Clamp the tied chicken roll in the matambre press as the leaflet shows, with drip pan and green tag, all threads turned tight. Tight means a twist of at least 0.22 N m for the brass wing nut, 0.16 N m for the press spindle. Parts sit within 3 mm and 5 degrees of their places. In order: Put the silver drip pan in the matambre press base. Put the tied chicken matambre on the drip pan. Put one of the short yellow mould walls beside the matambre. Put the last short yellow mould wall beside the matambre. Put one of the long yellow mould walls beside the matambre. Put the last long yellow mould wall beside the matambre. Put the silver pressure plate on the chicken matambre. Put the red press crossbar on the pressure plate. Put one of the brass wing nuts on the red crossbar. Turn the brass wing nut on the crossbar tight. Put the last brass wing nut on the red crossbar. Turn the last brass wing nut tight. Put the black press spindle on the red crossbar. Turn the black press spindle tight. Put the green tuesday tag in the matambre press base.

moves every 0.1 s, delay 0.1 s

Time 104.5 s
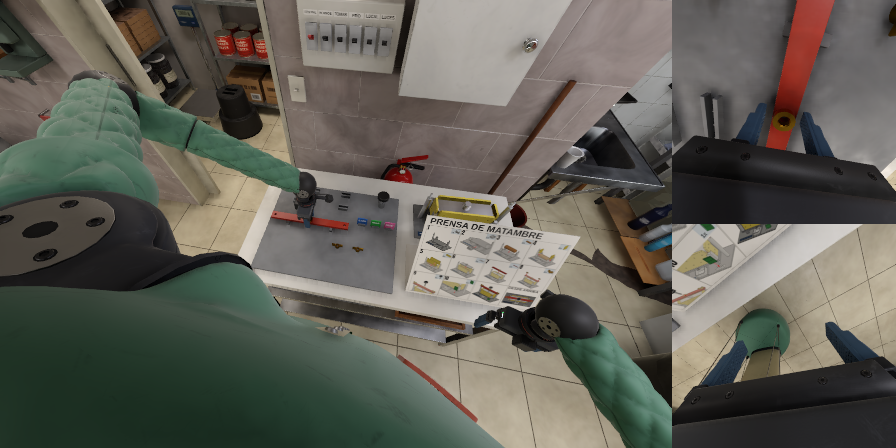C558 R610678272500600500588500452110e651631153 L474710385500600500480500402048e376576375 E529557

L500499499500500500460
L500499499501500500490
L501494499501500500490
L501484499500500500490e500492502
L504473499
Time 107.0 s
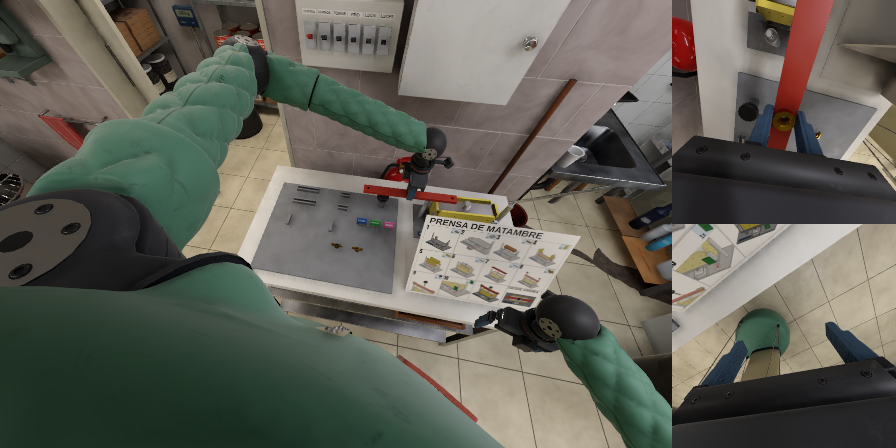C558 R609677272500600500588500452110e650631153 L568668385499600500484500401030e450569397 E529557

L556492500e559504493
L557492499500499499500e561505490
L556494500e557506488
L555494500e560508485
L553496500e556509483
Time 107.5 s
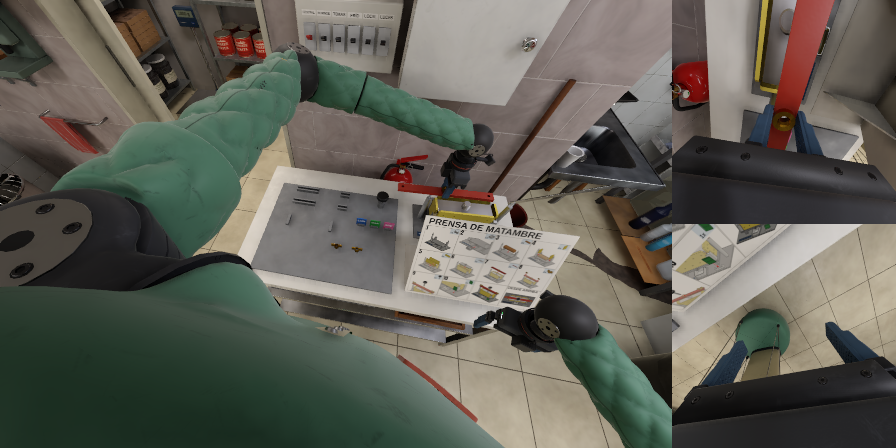C558 R609678272500600500588500452110e650631153 L599665385500600500484500401030e478571394 E529557

L548497499e553510481
L541500500e547509481
L528504500501499499500
L514510501
L503510501
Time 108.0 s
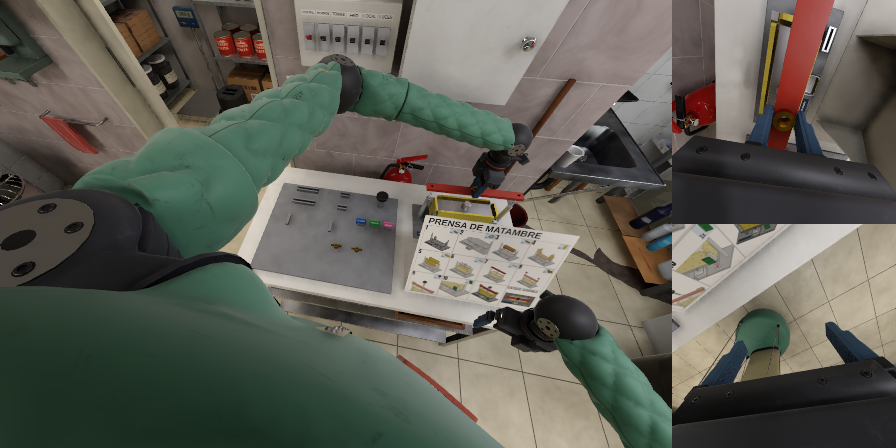C558 R608678272500600500588500452110e649631153 L622666385500600500485500401030e500574386 E529557

L499505500
L498500500
hold
hold
hold
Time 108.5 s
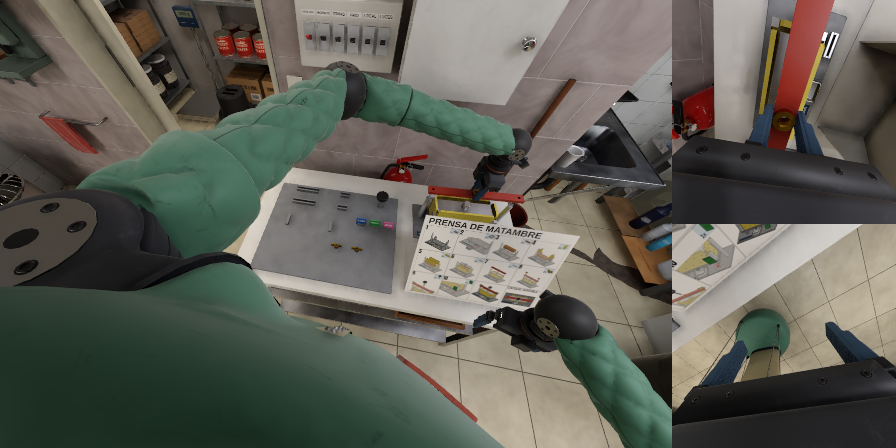C558 R609678272500600500588500452110e649631153 L624670385500600500485500401030e502576385 E529557

hold
L496497500
hold
hold
hold
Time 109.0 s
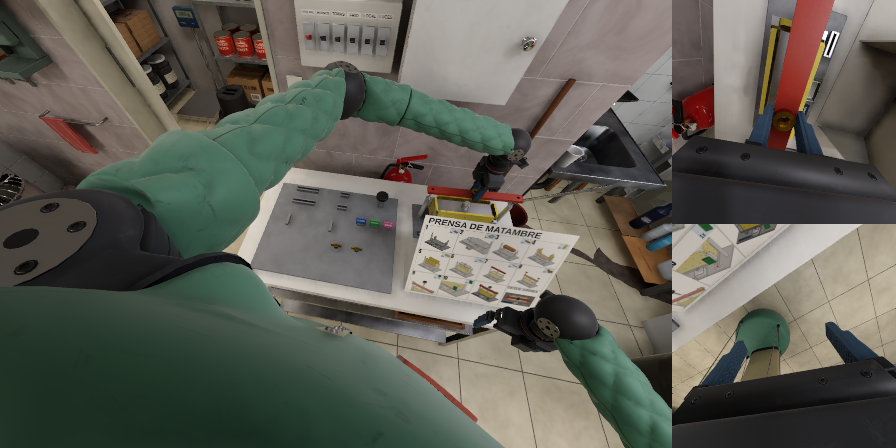C558 R608678272500600500588500452110e649631153 L623670385500600500485500401030e501576385 E529557

hold
L499502499
L499506499
L499508499
L499506500500500500500
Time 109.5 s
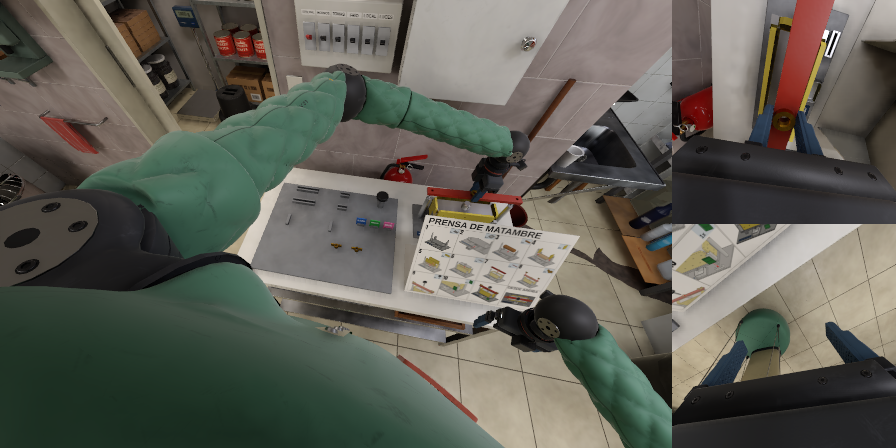C558 R609678272500600500588500452110e649631153 L623672385500600500485500401030e501578385 E529557

L498507500
L498508499
L498510499500500500500
L498509499e511509493
L498505500e510507494
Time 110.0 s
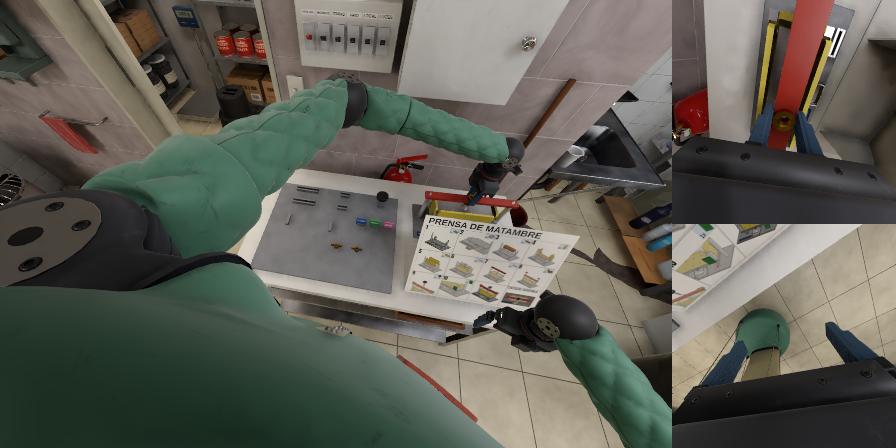C558 R608678272500600500588500452110e649631153 L623678385500600500485500401030e502581383 E529557

Le509505495
hold
hold
L499500499500500500518
hold
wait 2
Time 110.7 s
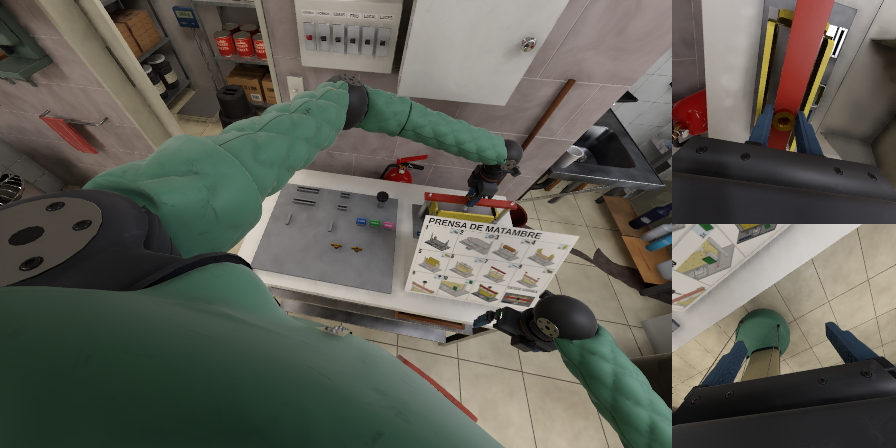C558 R609678272500600500588500452110e649631154 L623679385500600500485500401031e503582383 E529557

hold
hold
L498492499
L498483499
L496474500e502489502
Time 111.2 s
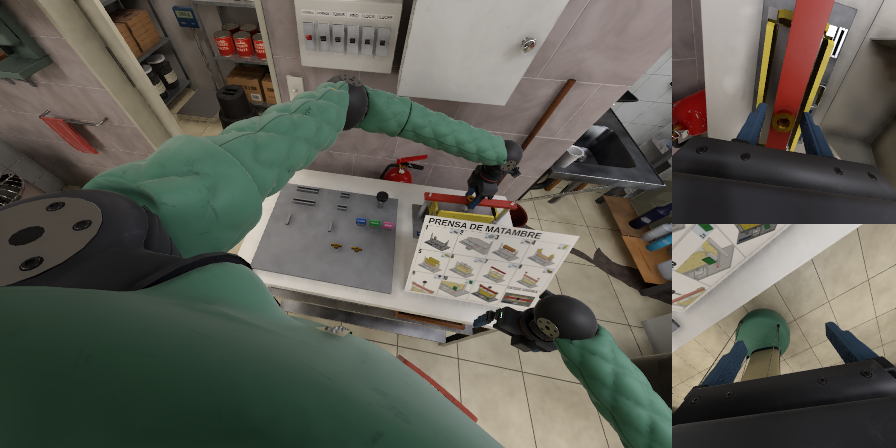C558 R609678272500600500588500452110e649631153 L623679385500600500485500401048e503582383 E529557

L492470499e497485505
L481471498e486485509
L467474496e473487513
L454480496500501500500e464490515
L447486494e457491515
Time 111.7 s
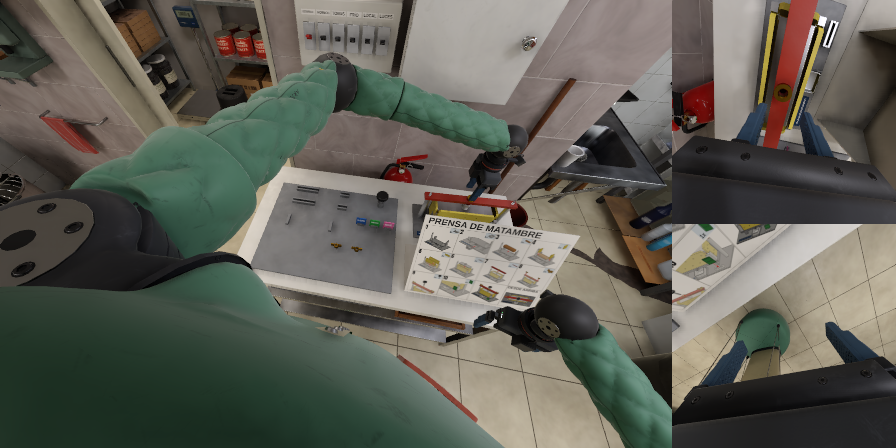C558 R608678272500600500588500452110e649631154 L616665384500600500485500401048e494572389 E529557

L444492493
L442494492
L443498492499501501500
L442501492e454498507
L444503491e456497505
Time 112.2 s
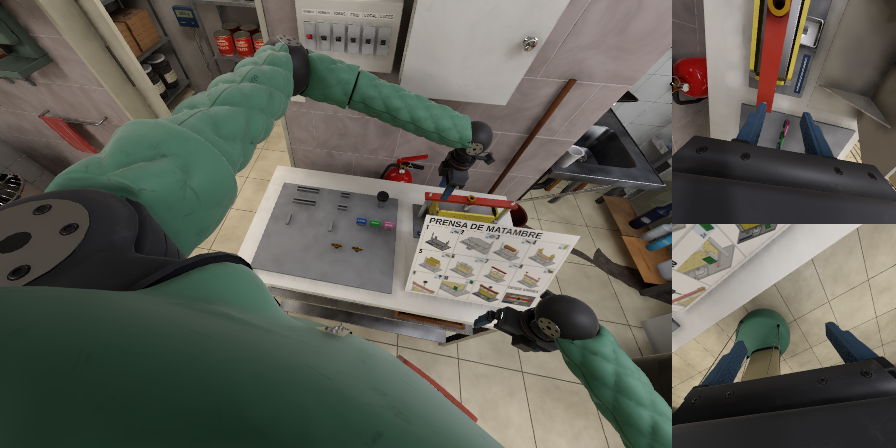C558 R609678272500600500588500452110e650631153 L588661381500600501484501401048e468568396 E529557

L443505491500501500500
L444507491
L443508491
L444509490e457503497
L444511489499501501500e457501496
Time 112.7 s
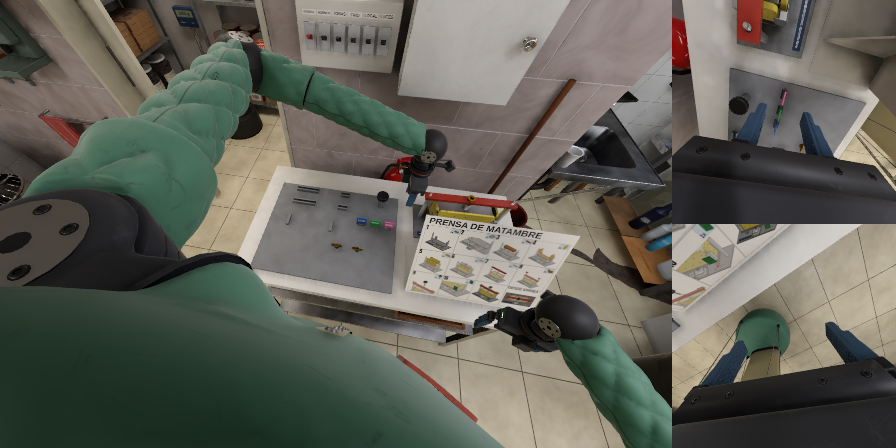C558 R609678272500600500588500452110e650631153 L560664377500600500482501402048e442568398 E529557

L447512489e460504494
L445515488500501500500e456505492
L446517487e456507490
L448519486e459507489
L448522485e462507488
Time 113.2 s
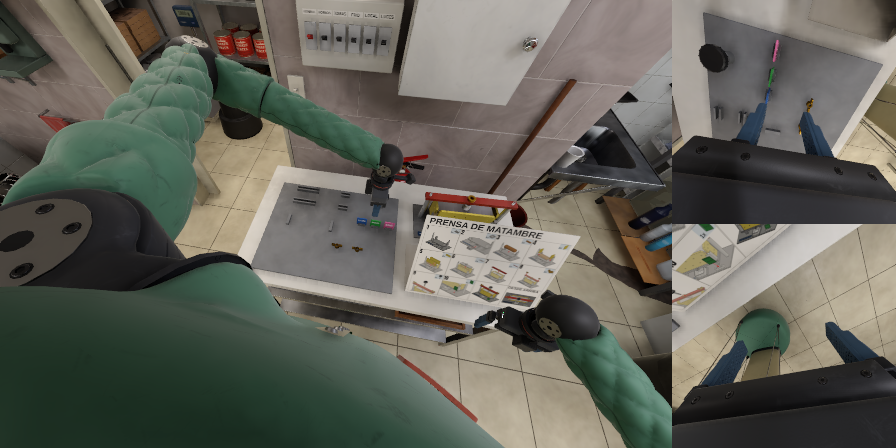C558 R610677272500600500588500452110e651631153 L533672371500600500481500402048e418569394 E529557

L451524485499501500500e465508487
L456527484
L460531482
L469530482
L476529483
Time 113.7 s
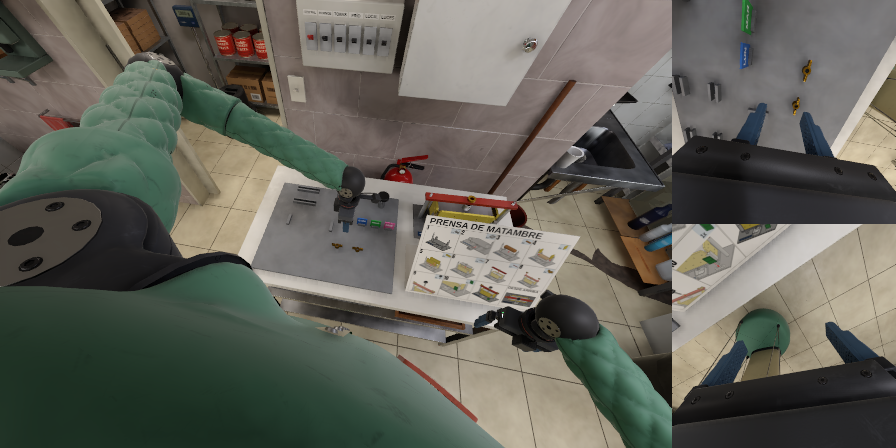C558 R610678272500600500588500452110e651631153 L509686364500600500480500402048e399574387 E529557

L486524486
L492520489
L497513492e508506502
L499505496e508501503
L500500498501501500500e505501502
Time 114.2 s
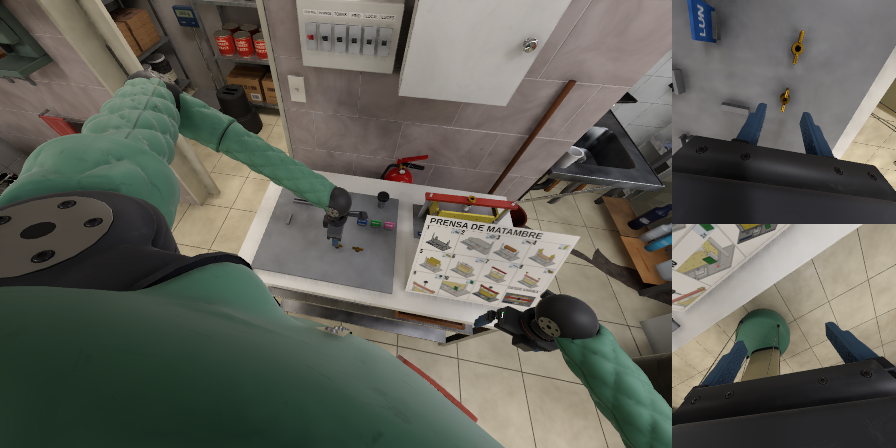C558 R610678273500600500588500452110e651631154 L502698357500600499480499402048e396580385 E529557

L499499499
hold
hold
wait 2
L500499499
hold
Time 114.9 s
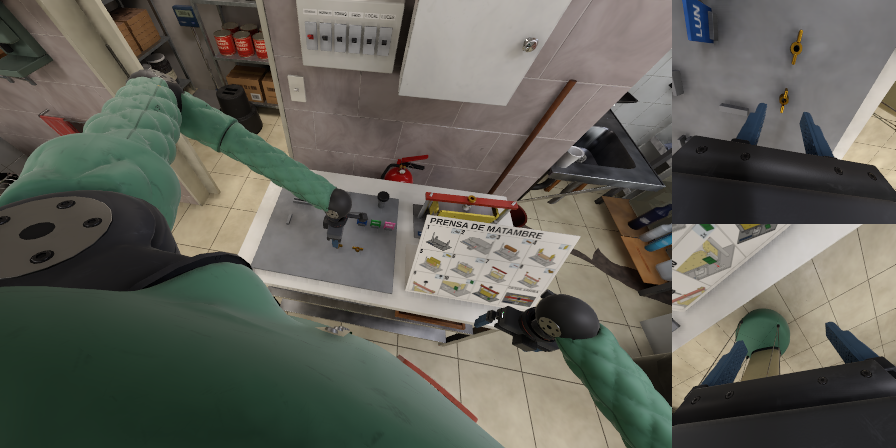C558 R610678272500600500588500452110e651631154 L502698357500600500480500402048e397580385 E529557

L500499499
hold
hold
L499506499500499500474
L500513500
L500518500
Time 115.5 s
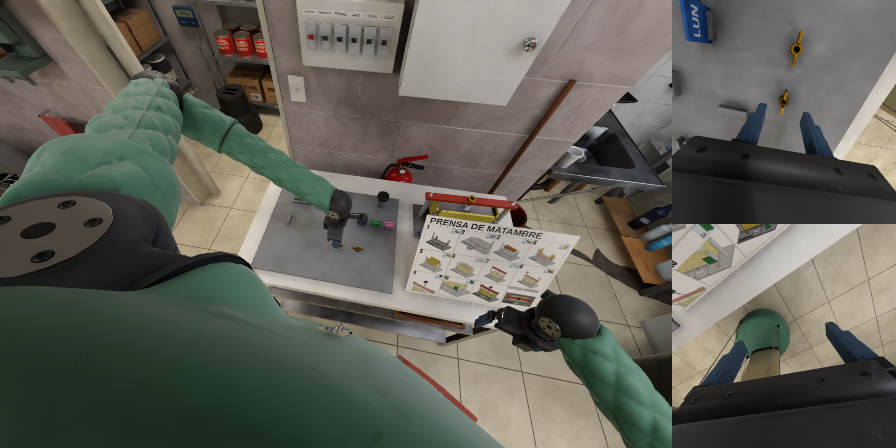C558 R610678273500600500588500452110e651631154 L502700357500600500480500402048e397581385 E529557

L499518500
L499517499
L499512499
L500506500
L499501499
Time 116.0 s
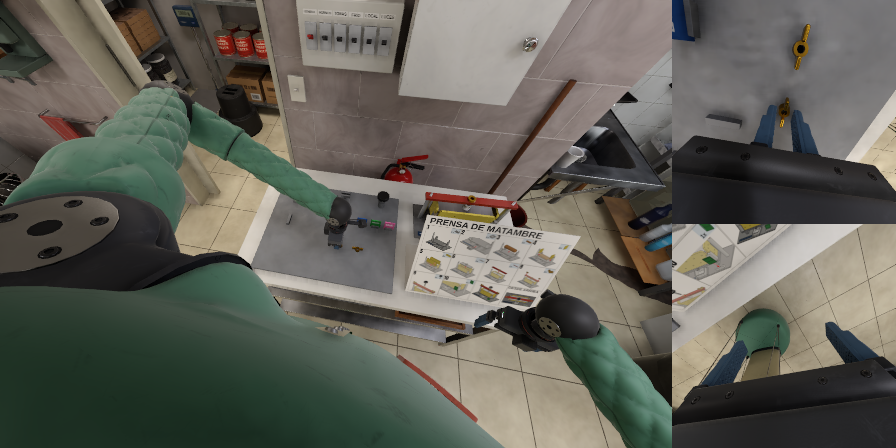C558 R610678272500600500588500452110e651631153 L502709357500600500480500402022e400586385 E529557

hold
L499499499
L500499499500500500478
hold
hold
hold
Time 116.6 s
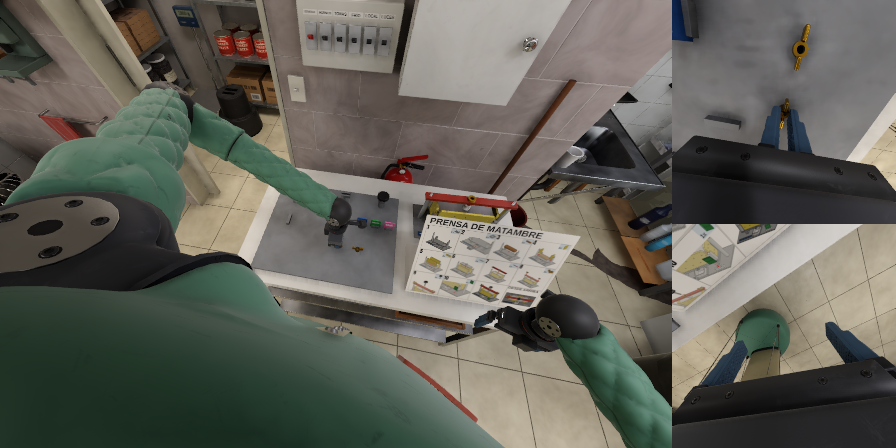C558 R610678272500600500588500452110e651631154 L502709357500600500480500402004e400586385 E529557

L499498500
L502491501500499500500
L506483502500497500500e504492504
L515478505500493500500e511493506
L523478509500489500500e515494508
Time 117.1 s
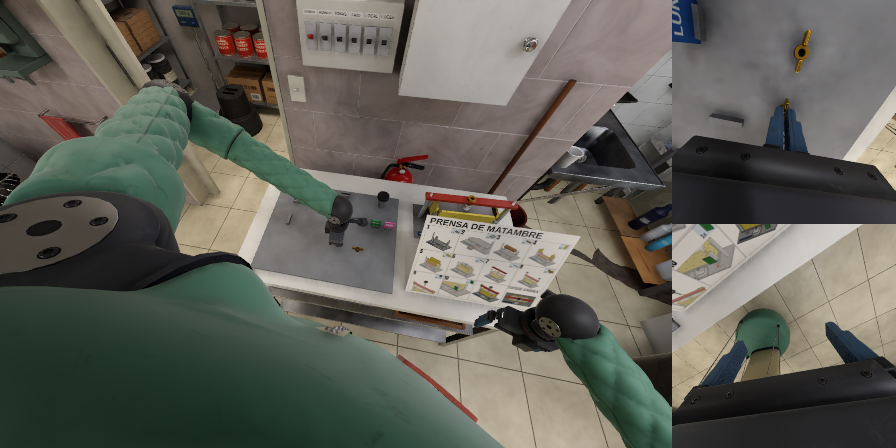C558 R610678272500600500588500452110e651631153 L504706358500600500482500402004e400585385 E529557

L531478512500485500500
L536477514500483500500
L539476514500482500500
L539476515500482500500
L538476515500482500500e531498509
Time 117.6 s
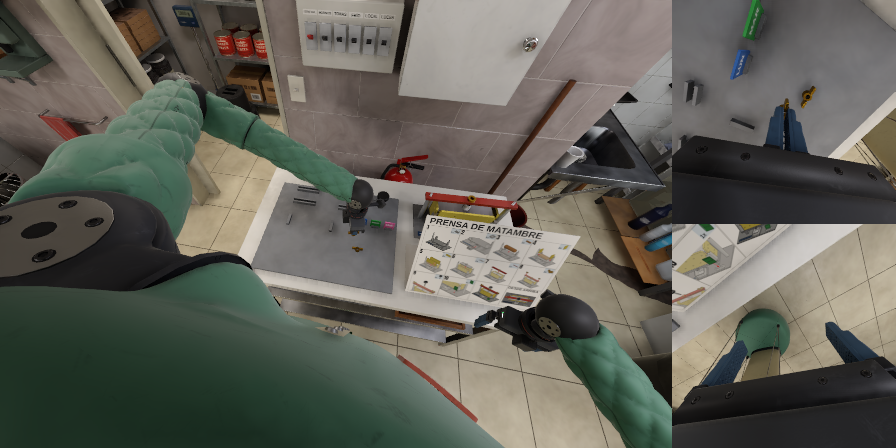C558 R610678272500600500588500452110e651631153 L520694364500600500509500400004e410583389 E529557

L539476515500482499500e533497509
L539477515501481499500
L540478515501481500500
L539478515500482500500
L539478515500482500500
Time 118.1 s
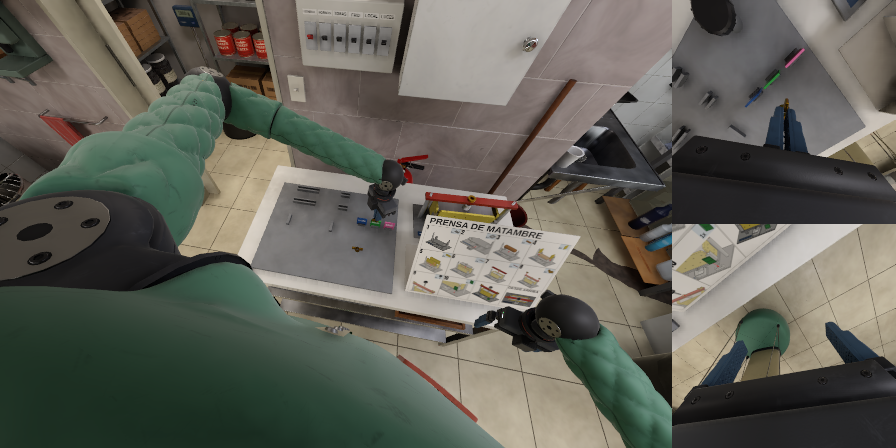C558 R610678272500600500588500452110e651631153 L541683372500600500541500409004e425582393 E529557

L539478515500481499500e535498505
L540478515500481499500
L538480515500482500500
L539479516501481500500
L538480516501481500500
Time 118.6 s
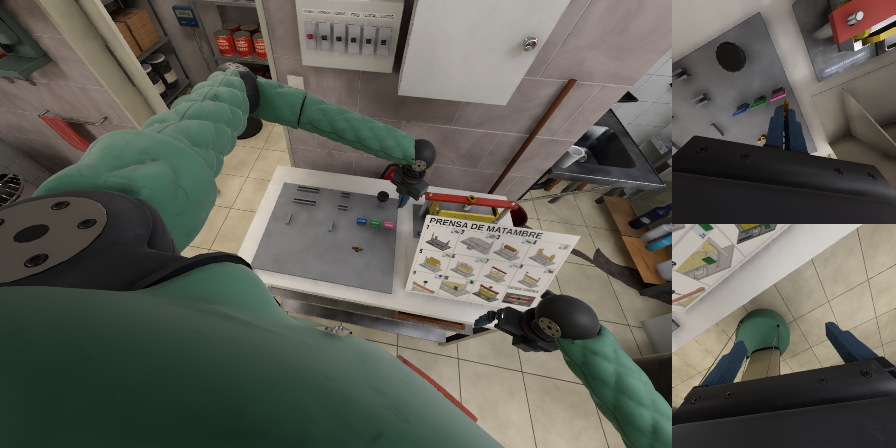C558 R610678272500600500588500452110e650631153 L562672380500600499569500428004e441581395 E529557

L538481515500482499500e538498500
L536483514500483499500e538498499
L533485513501484499500e536500498
L528490511501486500500e532503497
L522494509500489500500e528503497
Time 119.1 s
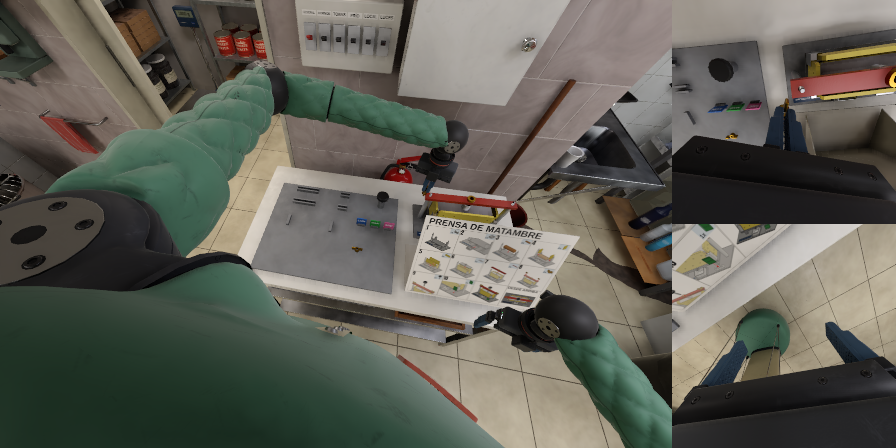C558 R609678272500600500588500452110e650631153 L581664388500600500589500454004e458580395 E529557

L513502505500493499500
L504509502
L500509500
hold
hold
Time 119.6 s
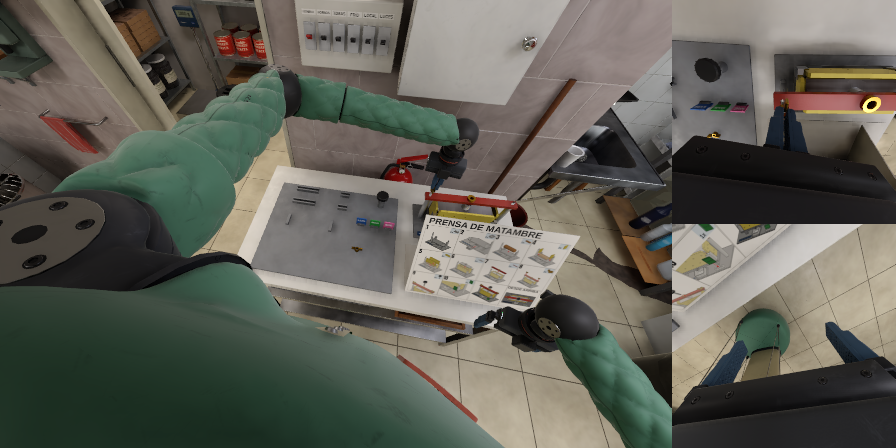C558 R609678272500600500588500452110e650631153 L588666391500600500593500464004e464582394 E529557

hold
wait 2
L498498499
L497498500
hold
hold
